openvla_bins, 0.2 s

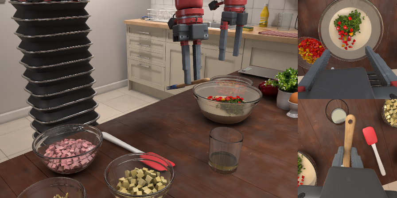R 112 -51 702, 7 99 15, -94 11 -32, 16. L 265 -147 901, 0 93 37, -71 26 -66, 80. Camera 415, 0 -93 -37

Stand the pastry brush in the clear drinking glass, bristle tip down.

145 125 101 102 131 115 1 128 128 128 128 128 128 255
